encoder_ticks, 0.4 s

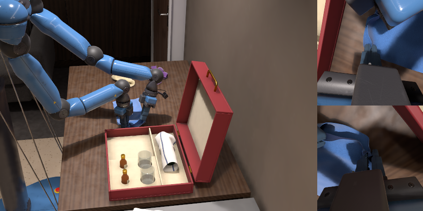R joints -28 16 83 1 -96 65, 486 3 13, 3 3 -100, -61 -79 -4, 12. L joints -15 45 37 17 -95 -156, 580 12 44, -30 -22 -93, -19 97 -16, 2. Torso joints 703. Base. Camera 420 -1666 1172, 12 84 -53, 99 -13 1
1731,2225,2989,2059,958,2792,12,1875,2557,2463,2241,963,275,2,703,0,0,2048

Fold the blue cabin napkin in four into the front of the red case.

1729,2230,2970,2059,970,2794,6,1875,2561,2455,2240,966,273,0,703,0,0,2048
